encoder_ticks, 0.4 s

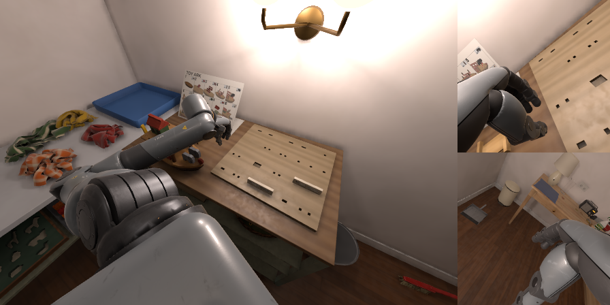R joints 82 120 -67 119 -101 95 -95, 422 -437 340, 0 0 -100, 36 -93 0, 96, tips 17 -13 122, 29 106 123, 6 107 125, -18 107 121. L joints -36 54 31 138 44 -72 36, 395 474 175, 3 1 -100, -94 -34 -3, 26, tips 17 -25 124, 25 -68 125, 6 -68 125, -13 -40 67. Torso joints 657. Base. Head 52 46. Camera 100 63 613, 43 55 -72, 78 -62 0
2979,3409,1291,3402,895,3131,972,96,17,-13,122,29,106,123,6,107,125,-18,107,121,1640,2657,2398,3618,2551,1224,2453,26,17,-25,124,25,-68,125,6,-68,125,-13,-40,67,657,0,0,2048,2634,2569

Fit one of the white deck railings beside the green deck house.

2978,3409,1290,3403,894,3129,973,96,17,-13,122,29,106,124,6,107,125,-18,107,121,1741,2710,2153,3651,2384,1204,2637,26,17,-25,124,25,-68,125,6,-68,125,-13,-40,67,658,0,0,2048,2634,2569
